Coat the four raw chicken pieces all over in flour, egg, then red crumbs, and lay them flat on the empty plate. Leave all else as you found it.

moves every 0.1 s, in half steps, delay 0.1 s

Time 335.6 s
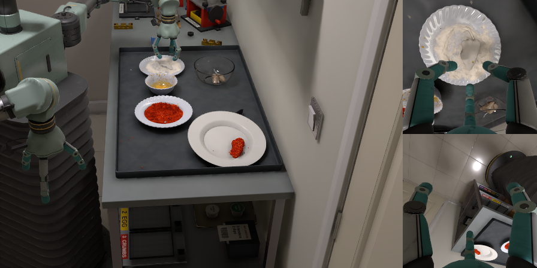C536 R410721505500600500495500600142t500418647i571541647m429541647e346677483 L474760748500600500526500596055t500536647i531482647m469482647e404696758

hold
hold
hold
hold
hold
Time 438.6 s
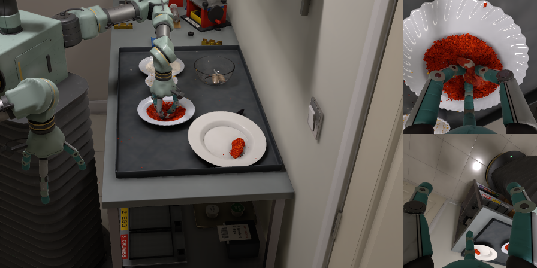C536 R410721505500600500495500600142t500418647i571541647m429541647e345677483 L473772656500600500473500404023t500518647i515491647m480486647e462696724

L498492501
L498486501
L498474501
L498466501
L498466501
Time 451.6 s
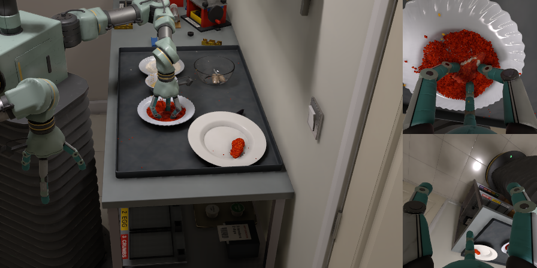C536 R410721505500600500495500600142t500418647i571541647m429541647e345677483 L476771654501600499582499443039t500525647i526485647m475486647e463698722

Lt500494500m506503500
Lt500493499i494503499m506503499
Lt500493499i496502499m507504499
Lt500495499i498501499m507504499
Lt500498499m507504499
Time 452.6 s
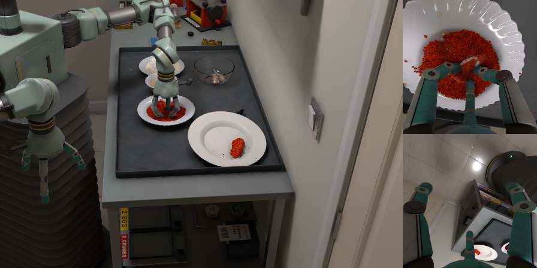C536 R410721505500600500495500600142t500418647i571541647m429541647e345677483 L476771654501600499582499443026t500516646i523487647m482491646e463698722

hold
L499494503
L499490503
L499480503
L498474501
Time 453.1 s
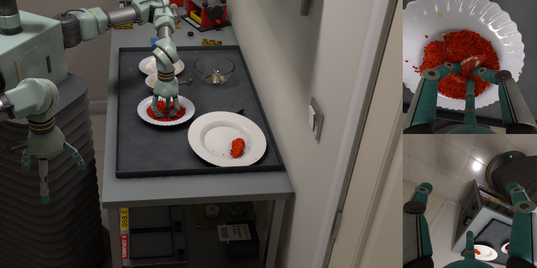C536 R410721505500600500495500600142t500418647i571541647m429541647e345677483 L476771654501600499582499443024t500515646i523487646m483491646e463698722

L498472501
L497476499i493504498
hold
Lm502501500
L498496501
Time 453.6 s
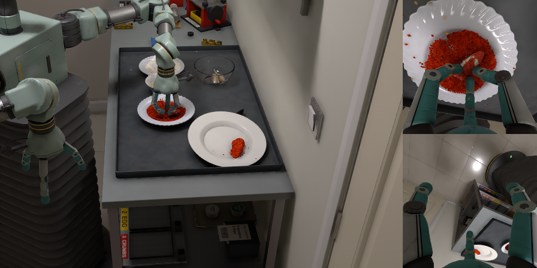C536 R410721505500600500495500600142t500418647i571541647m429541647e345677483 L476767654501600499582499443019t500514646i520487646m487493644e463697723

hold
Lt500498500i497502499m502501500
Lt500498500
Lt500499502i500500502m500500502
Lt500499502
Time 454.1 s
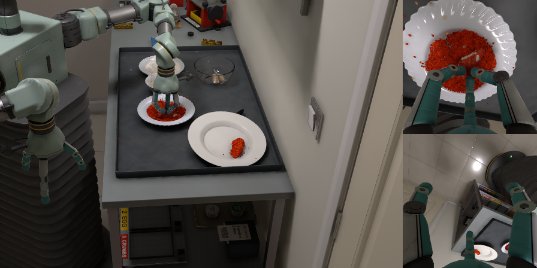C536 R410721505500600500495500600142t500418647i571541647m429541647e345677483 L476767654501600499582499442010t500510645i514491644m489494644e463697723

Lt500498501i500501502m501500502
Lt500496500i497502501m503501501
Lt500495500i496502500m504502500
Li495503500m504503500
Li495503500m504503500
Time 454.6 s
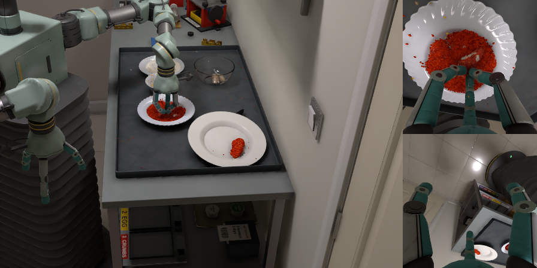C536 R410721505500600500495500600142t500418647i571541647m429541647e345677483 L476767654501600499582499443005t500506647i513493647m491495647e463697723

Lt500506500i499501500m498499500
L498494501t500515500i507496500m491495499
L498490501t500517499i515491500m483490499
L498486501500504500500t500525500i521488500m478487500
L497484503500512500500
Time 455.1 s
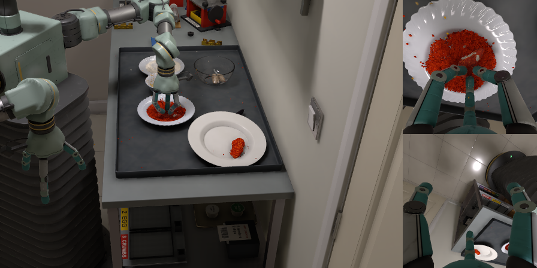C536 R410721505500600500495500600142t500418647i571541647m429541647e345677483 L476766654501600499582499443020t500518647i516491647m485491646e463696723

L496484506500536500500t500512500
L494486508500562500500
L493486511500588500500
L492486513502602499500e494480508
L492484513502610499500
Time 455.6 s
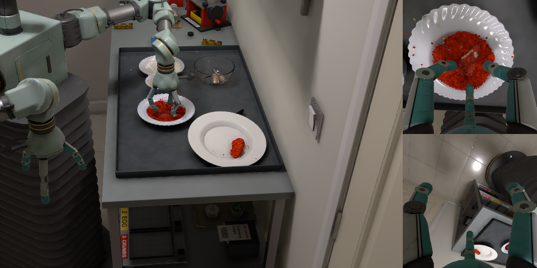C536 R410721505500600500495500600142t500418647i571541647m429541647e345677483 L476764655501600499563499422057t500537647i532482647m468481647e462695724

L492484513502610499500
L493488511501594502500
L492490509501572502500
L496492506500544500500
hold
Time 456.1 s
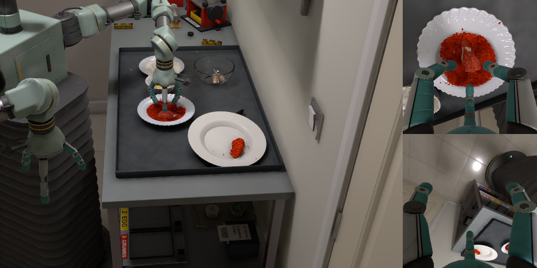C536 R410721505500600500495500600142t500418647i571541647m429541647e345677483 L474761657500600500499500400057t500537647i532482647m468481647e460692725

hold
hold
hold
hold
hold
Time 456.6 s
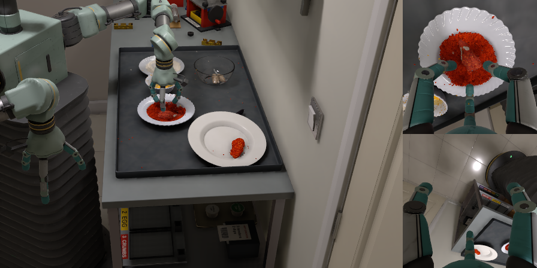C536 R410721505500600500495500600142t500418647i571541647m429541647e345677483 L474761657500600500489500401057t500537647i532482647m468481647e460692726

hold
hold
hold
hold
hold
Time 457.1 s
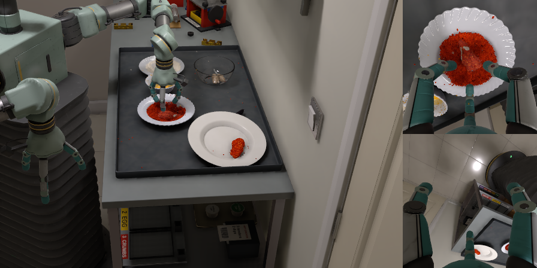C536 R410721505500600500495500600142t500418647i571541647m429541647e345677483 L474761657500600500490500401057t500537647i532482647m468481647e460692726

hold
hold
hold
hold
hold
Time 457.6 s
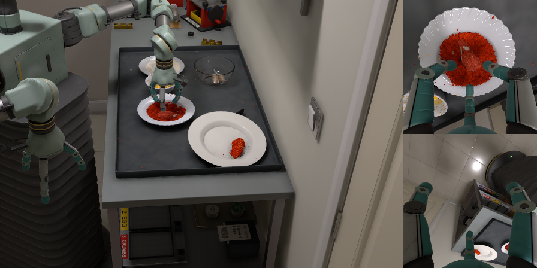C536 R410721505500600500495500600142t500418647i571541647m429541647e345677483 L474761657500600500490500401057t500537647i532482647m468481647e460692726

hold
hold
hold
hold
hold
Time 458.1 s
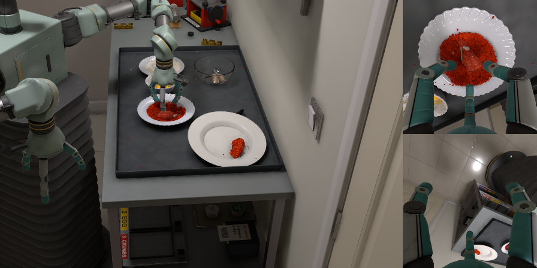C536 R410721505500600500495500600142t500418647i571541647m429541647e345677483 L474761657500600500490500401057t500537647i532482647m468481647e460692726

hold
hold
L511510501500506500500
L522524501500512500500
L526542502500514500500
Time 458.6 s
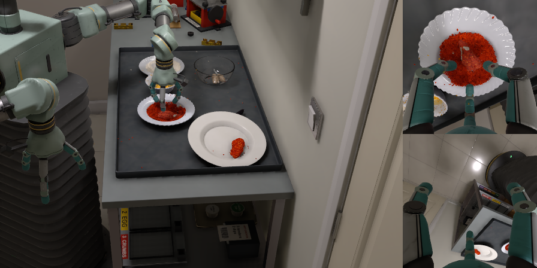C536 R410721505500600500495500600142t500418647i571541647m429541647e345677483 L475761657500600500489500401057t500537647i532482647m468481647e460692726

L523550501500514500500
L515546501
L507536502t500495500i496502500m504503500
L500522500i495503500m505503500
Lt500495500
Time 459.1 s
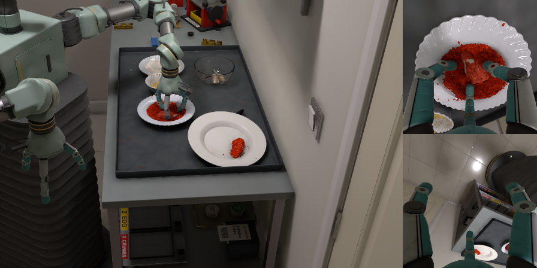C536 R410721505500600500495500600142t500418647i571541647m429541647e345677483 L479770657500600500481500402056t500536647i531482647m468482647e462695724

Lt500495500i495503500m505503500
Lt500495500i495503500m505503500
Lt500495500i495503500m505503500
Lt500494500i495503500m505503500
Lt500494500i495503500m505503500
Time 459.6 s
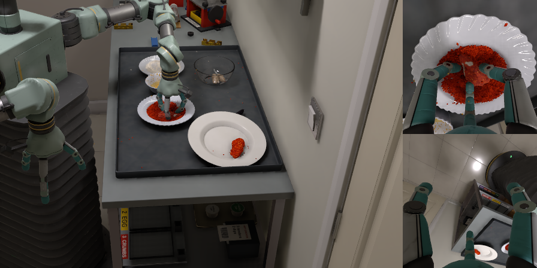C536 R410721505500600500495500600142t500418647i571541647m429541647e345677483 L479772657500600500481500402039t500528647i524486647m475486647e462695724

Lt500494500i495503500m506504500
Lt500493499i495503500m506504499
Lt500493499i494503500m507505499
Lt500497499i494504499m507505499
Li493504499m503502499
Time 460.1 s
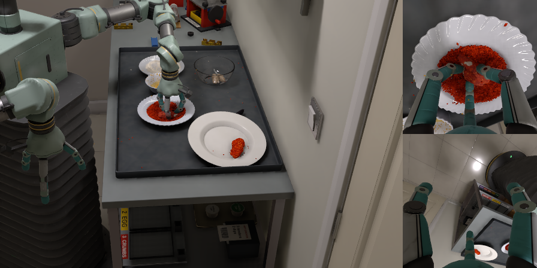C536 R410721505500600500495500600142t500418647i571541647m429541647e345677483 L479772657500600500481500402030t500522648i519489648m479487648e462695724

Li492505498
Lm502502498
Lt500496498i495503497m506504497
Lt500492497i492505496m510507496
Lt500491497i491506495m512507496
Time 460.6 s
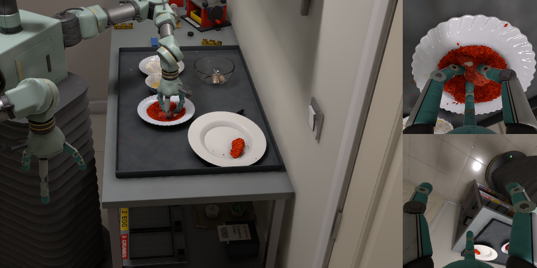C536 R410721505500600500495500600142t500418647i571541647m429541647e345677483 L479772657500600500481500402028t500523648i515490648m479488648e462695724

hold
Lm509506496
L497498499
hold
L497500499
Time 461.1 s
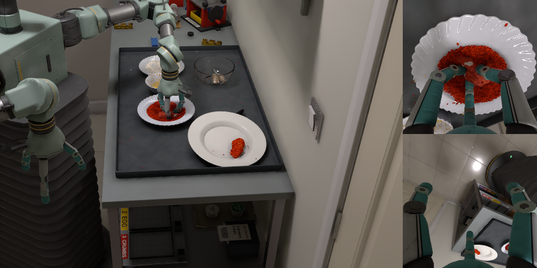C536 R410721505500600500495500600142t500418647i571541647m429541647e345677483 L479772657500600500481500402022t500521647i514491647m483489647e462695724

hold
L497498499
hold
hold
hold
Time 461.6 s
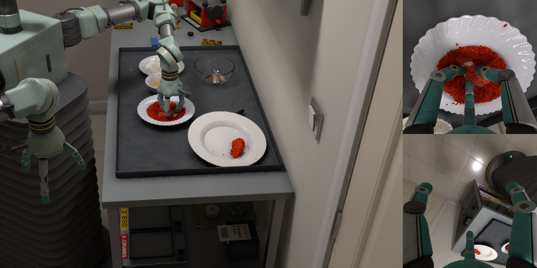C536 R410721505500600500495500600142t500418647i571541647m429541647e345677483 L479772657500600500481500402022t500521647i514491647m483489647e462695723

hold
hold
hold
hold
hold
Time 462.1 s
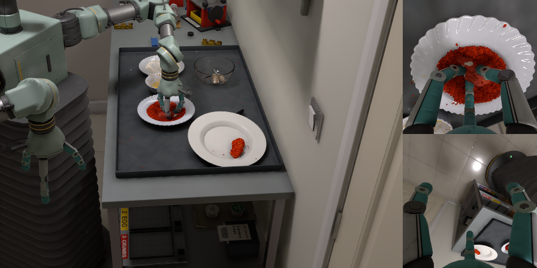C536 R410721505500600500495500600142t500418647i571541647m429541647e345677483 L479772657500600500481500402022t500521647i514492647m483489647e462695723

hold
hold
L498492501
L498486501
L498474501
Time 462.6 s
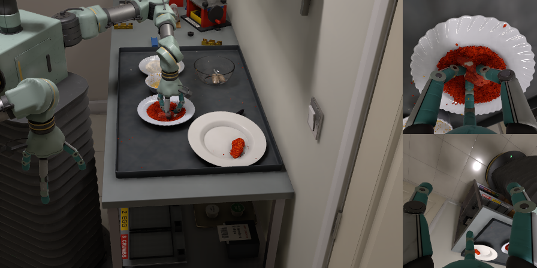C536 R410721505500600500495500600142t500418647i571541647m429541647e345677483 L479772657500600500481500402022t500521647i514492647m483489647e462695723

L496466501
L496464501
L498470501
hold
hold
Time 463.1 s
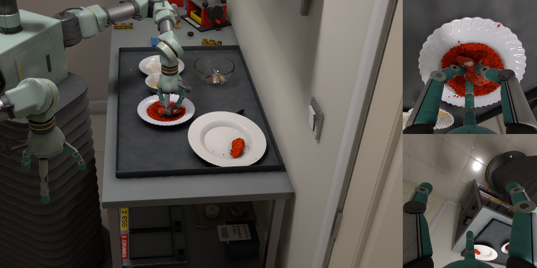C536 R410721505500600500495500600142t500418647i571541647m429541647e345677483 L479766657500600500481500402022t500521647i514492647m483489647e461693724

hold
hold
hold
L496480501
L494462508
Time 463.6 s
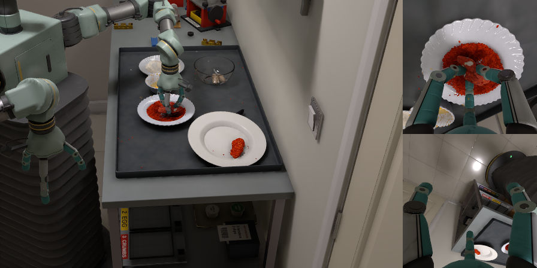C536 R410721505500600500495500600142t500418647i571541647m429541647e345677483 L479765657500600500481500402022t500521647i514492647m483489647e461693724

L488444534496500506500
L479438564493502511500
L470450601487504517500
L464468624484504520500
L460486640482504523500
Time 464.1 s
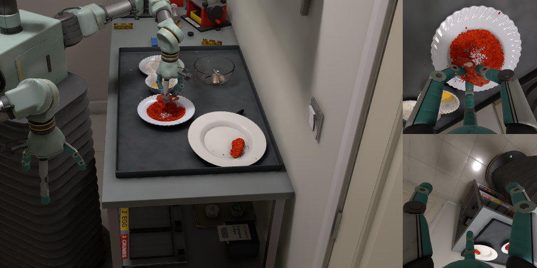C536 R410721505500600500495500600142t500418647i571541647m429541647e345677483 L477756665496600497480496402022t500521647i514492647m483489647e454692733

L459496642482504523500
L460498638482504523500e387544565
L462502627484504520500e401538552
L470512594487504517500e432532531
L480526559
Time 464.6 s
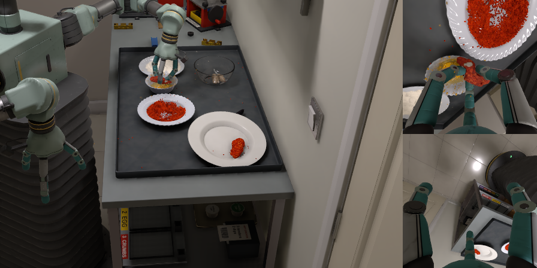C536 R410721505500600500495500600142t500418647i571541647m429541647e345677483 L469755692480597484480481404022t500521647i514492647m483489647e430700750

L489546529
L494560513
L495560504
L496550501
L497536499
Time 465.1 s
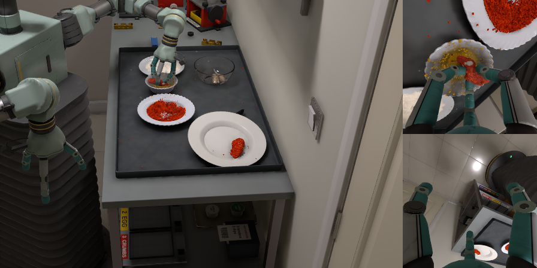C536 R411721505500600500495500600142t500418647i571541647m429541647e346677483 L467764700475595482480476405022t500521647i514492647m483489647e424703752

L497526499500500500500
L497518499
L497512499501500497500
L501506502506500487500
L501502504511500477500
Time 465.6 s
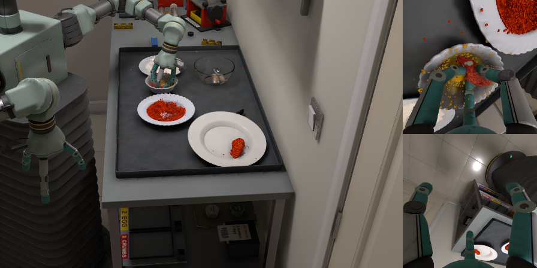C536 R410721505500600500495500600142t500418647i571541647m429541647e345677483 L467770700475595482480476405021t500521647i514492647m483489647e425703752

L503502503516500467500t500494498i494504497m506505497
L503502503519500462500t500496498i496503498m505504498
L503496503515500470500e477512508
L503488501510500480500
L500472500m505503498
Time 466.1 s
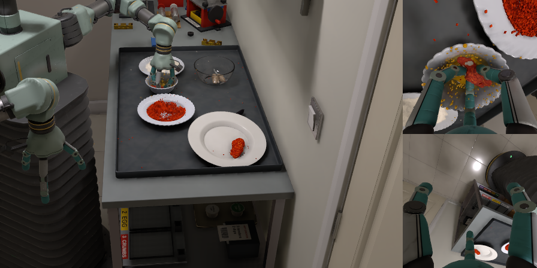C536 R410721505500600500495500600142t500418647i571541647m429541647e345677483 L468771701495599492476490403022t500522647i514492647m483490647e420704754

L499454498
L499430496
L499416485
L504426456
L512446422504502499500
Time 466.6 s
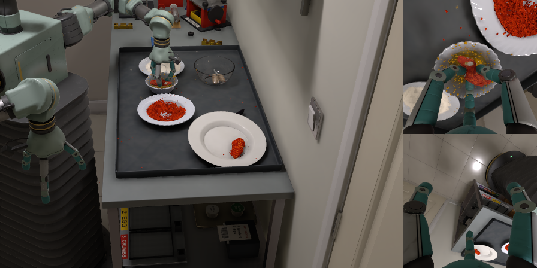C536 R411721505500600500495500600142t500418647i571541647m429541647e346677483 L469762701499600493476493403023t500522647i514492647m483489647e419704754

L520470390506504500500
L526486369508506499500
L526496356506506500500
L524504357506504498500e638454397
L517522376506504498500e617462402
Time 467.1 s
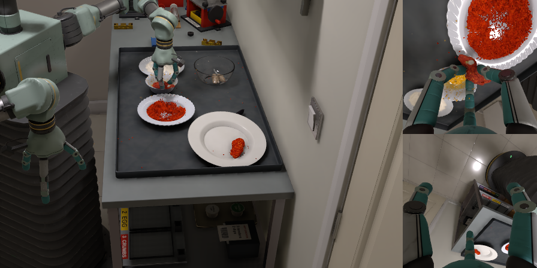C536 R411721505500600500495500600142t500418647i571541647m429541647e346677483 L473756680499600497474497404023t500522647i514492647m483489647e440696744

L512540403e590484417
L507560441e557502445
L503572472t500494498i494503497m506504497
L499568492i493504497m507505497
L498554501t500493498
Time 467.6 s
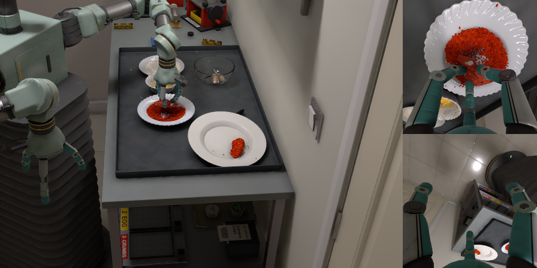C536 R410721505500600500495500600142t500418647i571541647m429541647e345677483 L476764662500600500472500404023t500522647i514492647m483489647e458693728

L498530501i492505496m508505496
Lt500494498i494504497m506504497
Lt500495498i495503498m505504498
hold
hold
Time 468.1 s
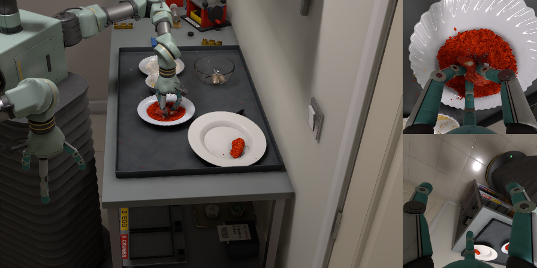C536 R410721505500600500495500600142t500418647i571541647m429541647e345677483 L476771661500600500472500404022t500521647i514492647m483489647e459695728

hold
Lm506504497
hold
L499498504
L503496509
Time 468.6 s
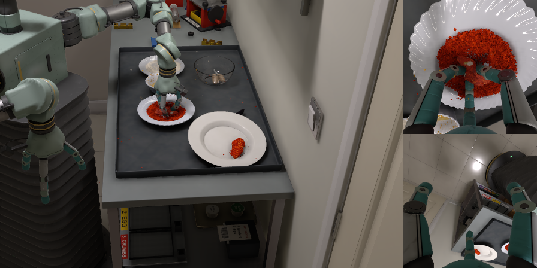C536 R410721505500600500495500600142t500418647i571541647m429541647e345677483 L476771661500600500472500404023t500521647i514491647m483489647e459695728

L509496520
L515494531
L518494534
L517494532
L513496519
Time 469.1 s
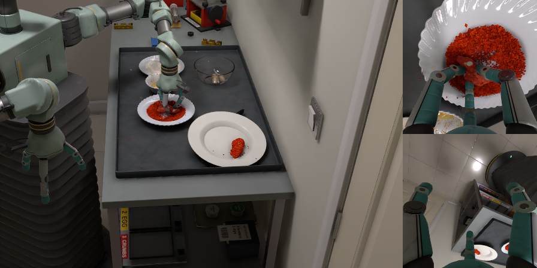C536 R410721505500600500495500600142t500418647i571541647m429541647e345677483 L479771665500600500472500404023t500521647i514491647m483489647e456695730

L512496504
L510498492
L510500486
L506500487
hold
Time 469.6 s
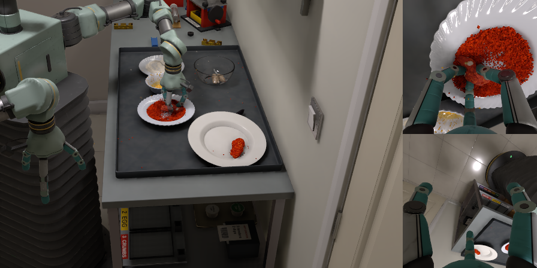C536 R410721505500600500495500600142t500418647i571541647m429541647e345677483 L481771667500600500472500404023t500521647i514491647m483489647e456695730

hold
hold
hold
hold
hold
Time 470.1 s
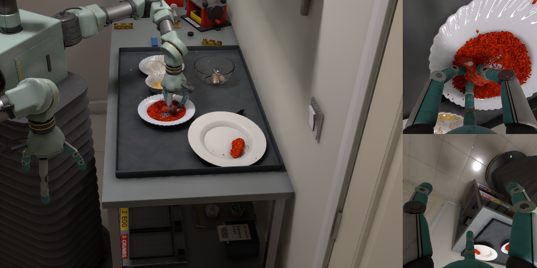C536 R410721505500600500495500600142t500418647i571541647m429541647e345677483 L482771666500600500472500404023t500521647i514491647m483489647e457695729

hold
hold
hold
hold
hold
